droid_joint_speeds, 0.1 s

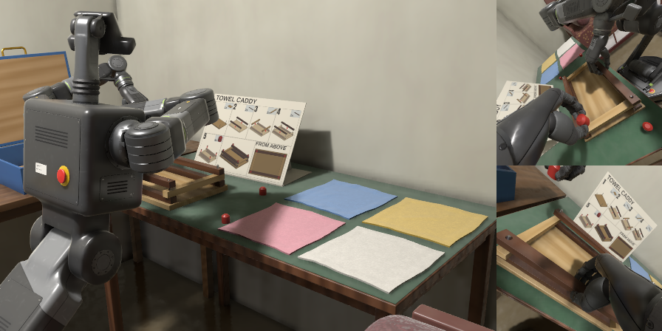R joints 106 -21 -96 98 -119 101 -60, 342 201 847, 3 0 -100, 100 -3 3, 18, tips 15 30 124, 21 63 125, 4 63 125, -12 63 121, -27 61 110. L joints 102 65 -74 75 124 -100 -75, 481 381 955, 0 0 -100, 7 100 0, 15, tips 16 -31 125, 24 -62 126, 7 -60 125, -10 -43 56, -22 -42 51. Torso joints 181. Base. Camera -674 -1133 1349, 73 62 -29, 64 -77 -3

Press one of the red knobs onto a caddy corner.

[-0.03, 0.00, -0.06, -0.02, -0.03, -0.04, 0.01, 0.96, 0.000, 0.000, 0.000, 0.000, 0.000, 0.000, 0.000, 0.000, 0.000, 0.000, 0.000, 0.000, 0.000, 0.000, 0.000, 0.00, 0.00, 0.00, 0.00, 0.00, 0.00, 0.00, 1.00, 0.000, 0.000, 0.000, 0.000, 0.000, 0.000, 0.000, 0.000, 0.000, 0.000, 0.000, 0.000, 0.000, 0.000, 0.000, -0.001, 0.000, 0.000, 0.00]
